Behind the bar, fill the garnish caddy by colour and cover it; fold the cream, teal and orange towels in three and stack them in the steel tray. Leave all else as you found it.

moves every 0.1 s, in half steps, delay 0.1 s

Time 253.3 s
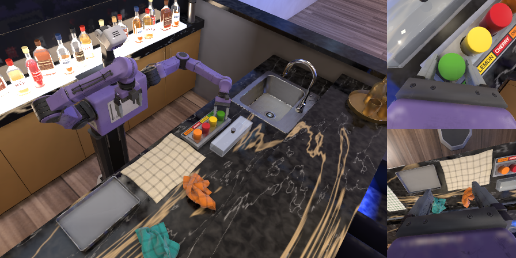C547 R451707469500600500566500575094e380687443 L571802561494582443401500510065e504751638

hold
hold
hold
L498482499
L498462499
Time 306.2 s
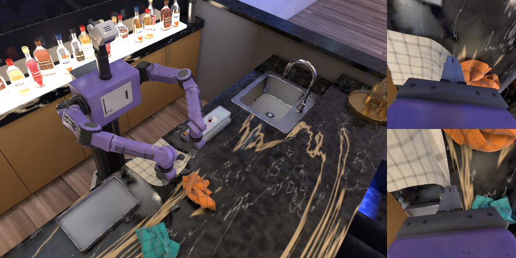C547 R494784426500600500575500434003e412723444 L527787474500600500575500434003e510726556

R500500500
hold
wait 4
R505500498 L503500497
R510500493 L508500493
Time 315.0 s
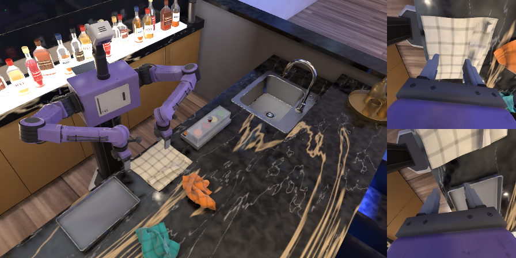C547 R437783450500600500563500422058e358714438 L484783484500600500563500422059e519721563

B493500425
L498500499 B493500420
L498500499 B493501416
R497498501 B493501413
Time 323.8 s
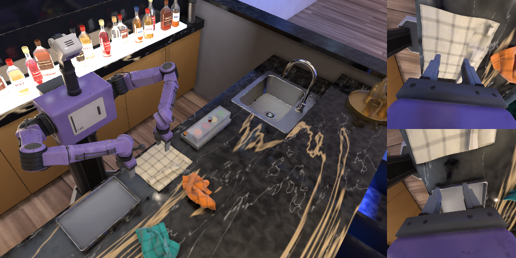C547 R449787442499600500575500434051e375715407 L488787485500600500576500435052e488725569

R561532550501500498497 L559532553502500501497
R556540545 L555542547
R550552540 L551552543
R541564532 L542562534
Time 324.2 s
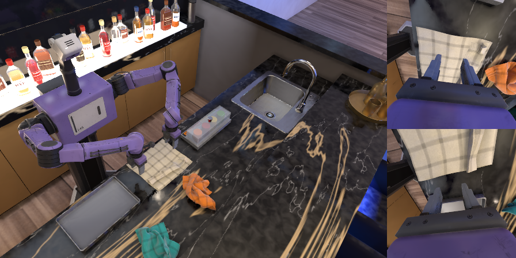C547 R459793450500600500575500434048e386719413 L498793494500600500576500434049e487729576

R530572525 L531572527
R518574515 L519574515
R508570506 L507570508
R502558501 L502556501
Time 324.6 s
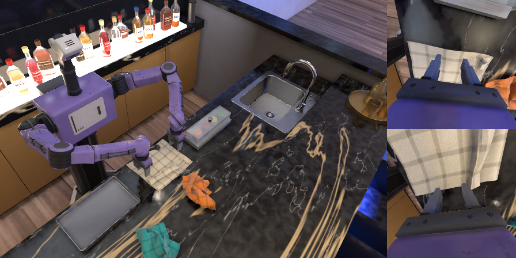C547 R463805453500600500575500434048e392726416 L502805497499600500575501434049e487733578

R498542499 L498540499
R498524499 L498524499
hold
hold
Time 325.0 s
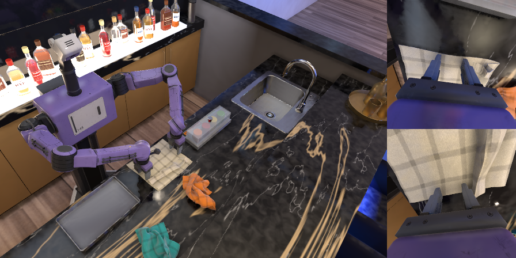C547 R463811453500600500575500434048e392729416 L502810497500600500576501434049e488735577

hold
L500500500
R500502500 L500502500
R500506500 L500506500
R500508500 L500508500
R500510500 L500510500
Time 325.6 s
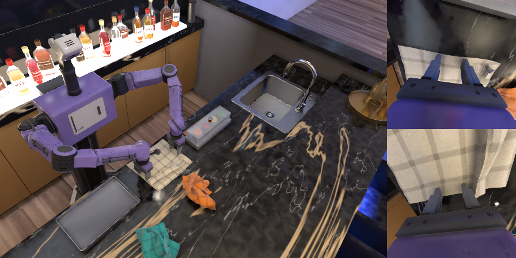C547 R463811453500600500575500434048e392730416 L502811497500600500576500435049e488735577

R500510500 L500510500
R499510502 L500510500
R497510501 L500510500
L500510500
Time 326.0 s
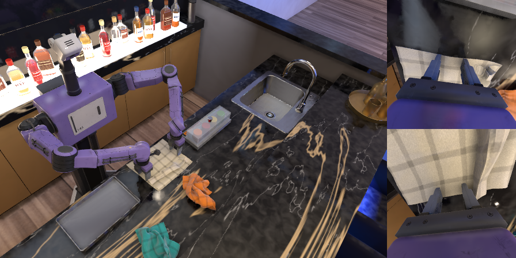C547 R463812453500600500575500434048e393730416 L502812497500600500576500435049e488735577

hold
R500510500499500502490 L500508500500500500490
R500508500499500502490 L500508500500500500490
R500508500499500502490 L500508500500500500490
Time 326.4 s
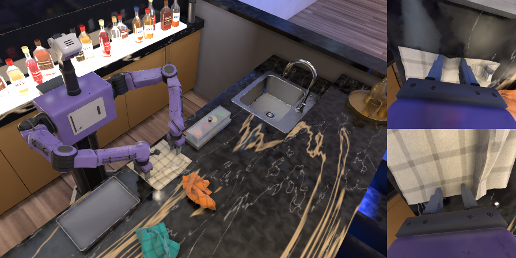C547 R463812453500600500575500434039e393730416 L502812497500600500576500435039e488735576

R501508498500500500490 L500508500499500502490
hold
hold
R501508498500498500490 L500508500502500501490
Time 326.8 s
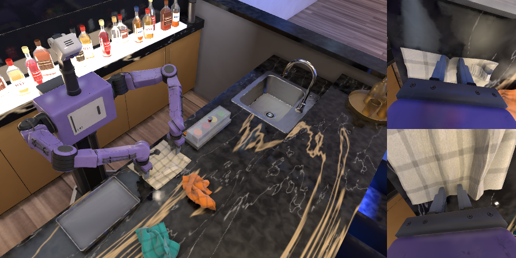C547 R463812453500600500575500434029e393730416 L502812497500600499576500435029e488735577

R501508498500498500490 L500508500502500501490
R501508498500500500494 L502508501502500501495
hold
hold
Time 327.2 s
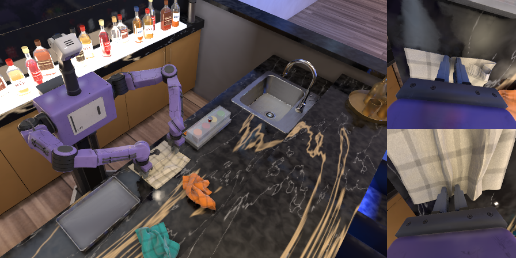C547 R463812453500600500575499434014e393730416 L502812497500600500576500435015e488735577

L502510501500500500500
R503508499502498501493 L502508501500500500493
R501508498502498501493 L502508501500500500493
L503510499
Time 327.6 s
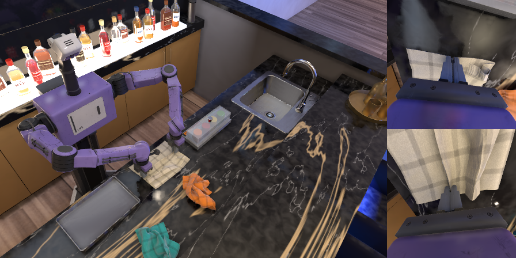C547 R463812453500600500576500434004e393730416 L502812497500600500576500435006e488735577

hold
R503510499 L503508499
hold
hold
hold
R503508499 L503510499
hold
hold
L503508499
R503510499
hold
hold
R503508499 L503510499
hold
hold
L503508499
R503510499
hold
hold
L503510499
R503508499
hold
hold
R503510499 L503508499
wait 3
R503508499 L503510499
hold
hold
R503510499 L503508499
hold
hold
L503510499
R503508499
hold
L503508499
R503510499
hold
L503510499
hold
R503508499
L503508499
hold
R503510499 L503510499
hold
hold
L503508499
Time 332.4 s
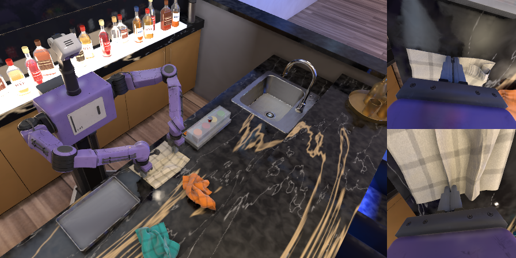C547 R463812453500600500576500435004e393730416 L502812497500600500576500435006e488735577

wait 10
R503502499 L503502499
hold
L503502499500500500495
R503502499500500500495
hold
hold
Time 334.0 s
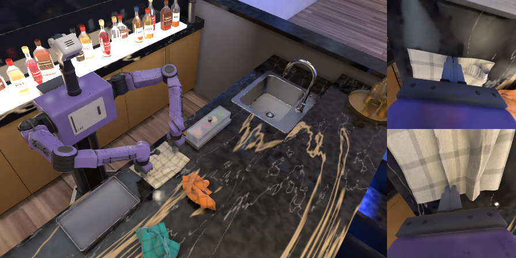C547 R463812453500600500576500435003e393730416 L502812497500600500576500435003e488735577

R500500500 L500500500
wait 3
R500500500500500500510 L500500500500500500510
hold
R500500500500500500497
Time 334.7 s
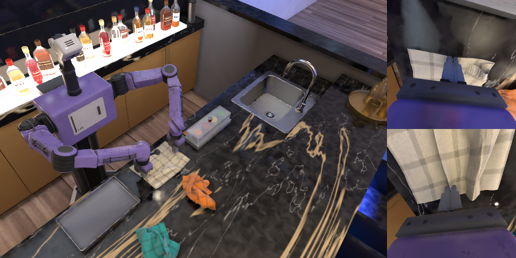C547 R463812453500600500576500435012e393730416 L502812497500600500576500435013e488735577

hold
hold
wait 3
R500500500500500500503
hold
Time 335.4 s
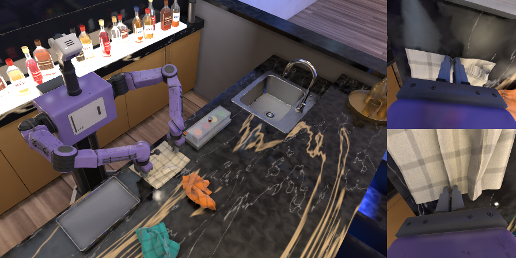C547 R463812453500600500576500435011e393730416 L502812497500600500576500435013e488735577

hold
R500500500500500500497
hold
hold
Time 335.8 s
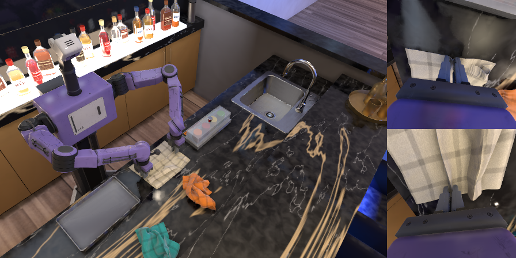C547 R463812453500600500576500435010e393730416 L502812497500600500576500435013e488735577

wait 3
R498502499500500500503
hold
R500500500500500500497
R500500500
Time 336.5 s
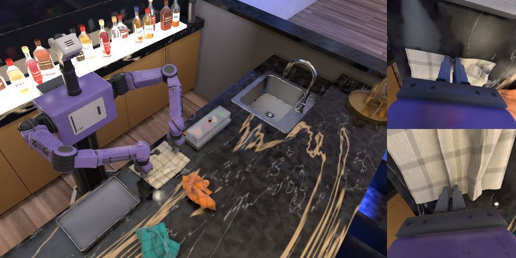C547 R463812453500600500576500435010e393730416 L502812497500600500576500435013e488735577

hold
R500500500500500500503
hold
hold
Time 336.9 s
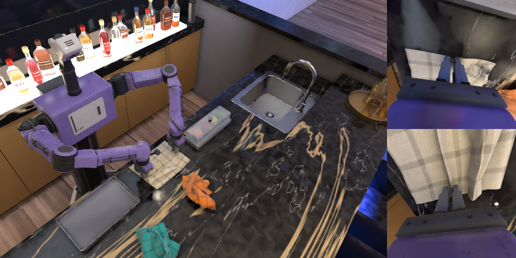C547 R463812453500600500576500435012e393730416 L502812497500600500576500435013e488735577

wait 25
R500500500500500500494 L500500500500500500494
R500500500500500500494 L500500500500500500494
L500500500500500500494
R500500500500500500495
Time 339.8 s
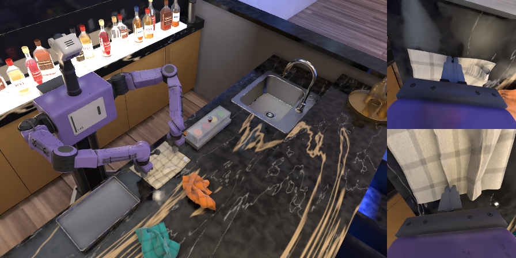C547 R463812453500600500576500435003e393730416 L502812497500600500576500435003e488735577

hold
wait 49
R498490499 L500488500
R499476497 L500474500
R500450496 L500450500
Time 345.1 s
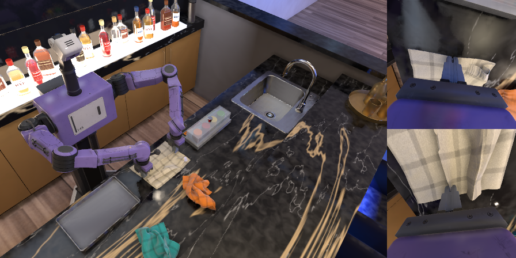C547 R463811453500600500576500435003e393730416 L502812497500600500576500435003e488735577

R502430495 L500430500
R502416495 L501416498501500503500
R502412495 L503410499
R503412493 L503410497
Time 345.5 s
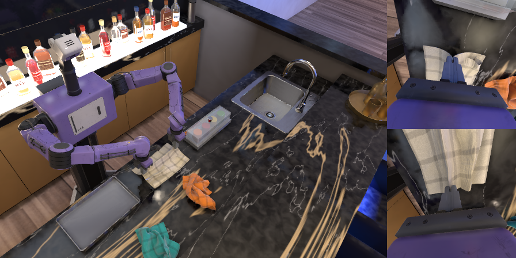C547 R463800452500600500576500435003e391725416 L502800497500600500576500435003e487732578

R506412492 L504410495500500500500
R506412492 L505412494
R507412490 L506412492
R507412490 L509412491
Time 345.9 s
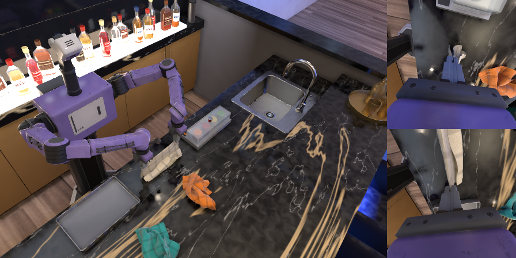C547 R464784451500600500576500435003e388716417 L503783496499600500576500435003e486726578

R507412490 L509412489
R507412490 L508412488
R506412492 L505412489
R501412492 L500412491
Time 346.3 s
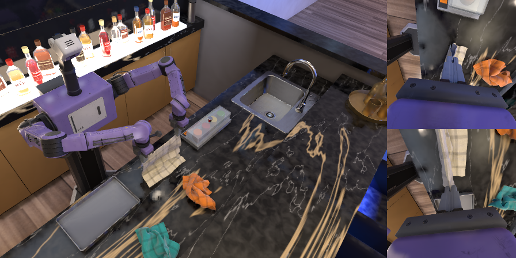C547 R466771449500600500576500435003e387711419 L505771494499600500576500435003e485721576

R497412492 L497412492
R490412489 L492412490
R485412484 L484412486
R479416479 L478414481
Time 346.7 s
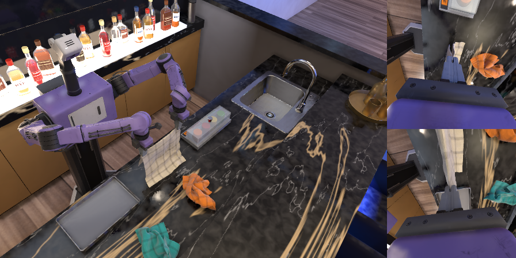C547 R465756448500600500576500435003e385705422 L504756493499600500576500435003e483715574

R476418476 L473418477
R469424471 L469422471
R463428466 L463430466
R451444458 L454444457
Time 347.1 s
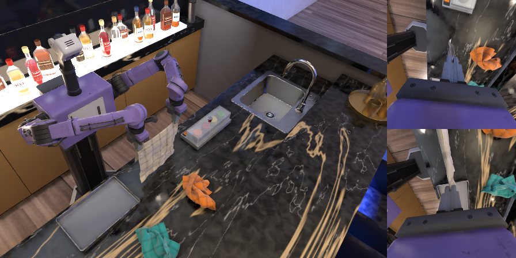C547 R460741443500600500576500435003e379698423 L499741488500600500576500435003e480706567

R444460450 L444460450
R434476446 L434476446
R434484446499502502500 L434484446
R451492462 L453492463
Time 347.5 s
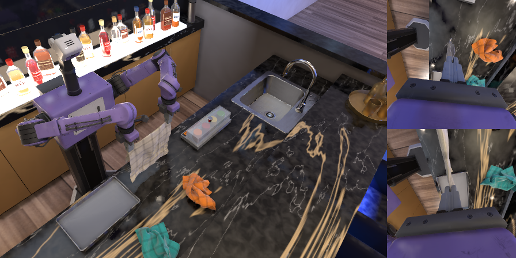C547 R452735436501600500576500435003e372696420 L491735481500600500576500435003e479703562

L475496482
hold
hold
hold
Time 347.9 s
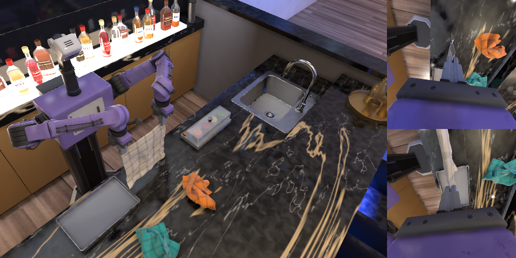C547 R447735432500600500575500434003e366695416 L486735477500600500576500435003e478701558

hold
hold
hold
R475496482 L477496483
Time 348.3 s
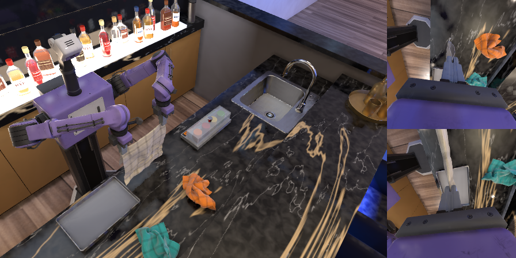C547 R447735432500600500575500434003e366695417 L486735477500600500576500435003e478701558

R454494466 L456494467
R433492450 L435494451
R425494444 L425494444
R423494443 L423494443
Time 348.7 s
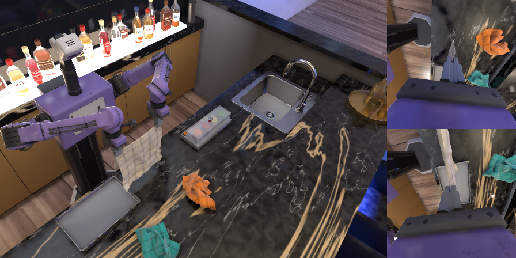C547 R440734427500600500575500434003e360695413 L479734472500600500576500435003e477700554

R427496447 L425494446
R430496451 L430496451
R430496451 L430498451
R426496449 L426498449
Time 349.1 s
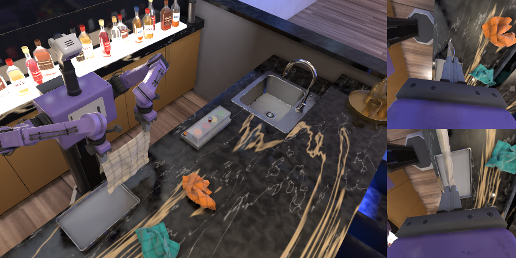C547 R428733418500600500575500434003e348696409 L467733463500600500576500435003e475698545

R425498446 L425498446
R425498446 L425498446
R427500447 L427500447
R428500450 L429502448
